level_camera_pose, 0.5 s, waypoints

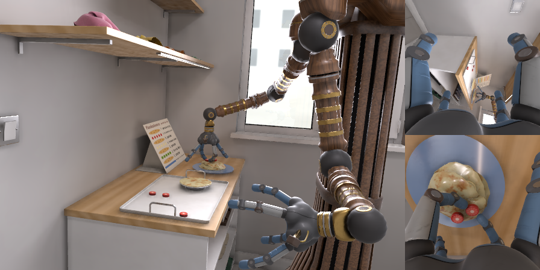R 54 463 1958, 0 100 0, -54 0 84, 36, tips 0 -28 163, 145 0 158, 0 28 163, -144 0 160. L 152 368 844, -83 25 49, -51 -68 -53, 195, tips 0 110 179, 110 0 179, 0 -110 179, -110 0 179. Base. Camera 512, 1 16 99, 100 -5 0
R514616739500600500446500584036t500500500i500500500m500500500r500500500 L538592461417525549449432447195t500500500i500500500m500500500r500500500 B500500500

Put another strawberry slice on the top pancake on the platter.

R513616739500600500446500584036r498500498
